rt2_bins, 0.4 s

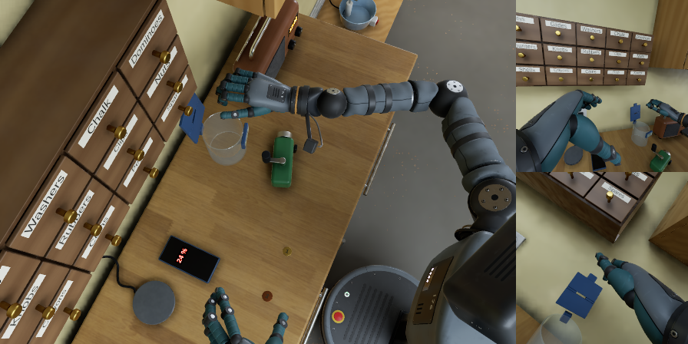R 628 -206 241, 73 21 -64, 62 18 76, 0, tips 65 96 79, 23 81 105, 5 84 111, -14 78 105, -32 69 91. L 394 165 397, 37 -70 -61, -90 -11 -42, 96, tips 15 12 123, 21 -106 124, 4 -106 125, -13 -107 122, -28 -104 102. Camera 335 171 1170, 18 -27 -95, -91 -42 -5

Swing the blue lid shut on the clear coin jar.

0 185 146 131 126 132 129 255 128 128 128 128 128 128 128 128 128 128 128 128 128 128 128 129 128 128 128 128 128 0 128 128 128 128 128 128 128 128 128 128 128 128 128 128 128
